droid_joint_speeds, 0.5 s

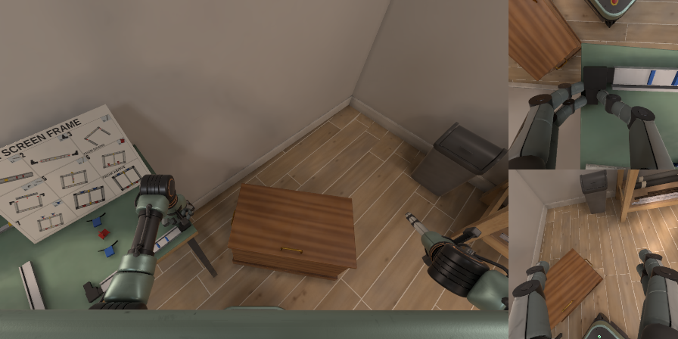R joints -47 60 126 -7 -65 -162, 336 -486 153, 50 -46 -73, -77 -63 -13, 126, tips 0 -75 146, 12 74 147, -12 74 147. L joints 3 2 86 2 -87 -49, 448 253 17, 5 1 -100, -65 76 -3, 15, tips 0 14 144, 12 -20 147, -12 -16 147. Torso joints 871. Base. Head 0 56. Camera 123 -3 801, 56 0 -83, 0 -100 0

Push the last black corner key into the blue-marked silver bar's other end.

[0.00, 0.00, -0.01, 0.01, 0.01, 0.00, 0.00, 0.000, 0.000, 0.000, 0.000, 0.000, 0.000, 0.000, 0.000, 0.000, 0.01, -0.03, -0.01, -0.02, 0.01, 0.00, 1.00, 0.000, -0.003, 0.001, 0.000, -0.008, 0.005, 0.000, 0.003, 0.000, 0.000, 0.000, 0.000, 0.000, 0.00, 0.00]
